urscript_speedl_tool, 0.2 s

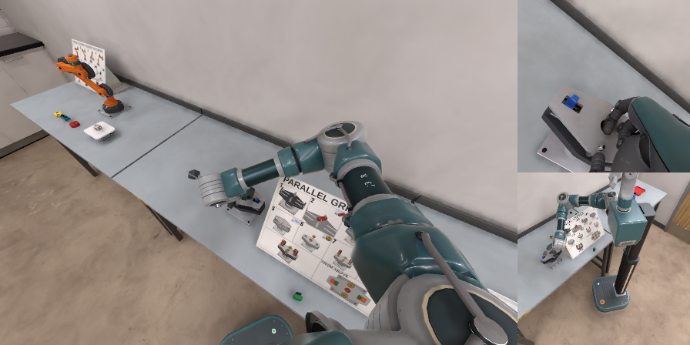R -73 602 381, -3 100 -1, 55 2 83, 15, tips 20 26 107, 20 68 108, 7 45 63, -10 43 56, -22 42 51. Base. Camera 1514, 0 76 65, 100 0 0

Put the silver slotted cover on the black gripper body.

speedl(in_tool([0.000, -0.001, 0.023, 0.03, 0.03, 0.04]), a=5)
rq_move(255)
set_thumb([0.000, 0.000, 0.000])
set_index([0.000, 0.000, 0.000])
set_middle([0.000, 0.000, 0.000])
set_ring([0.000, 0.000, 0.000])
set_little([0.000, 0.000, 0.000])
set_base([0.000, 0.000, 0.00])
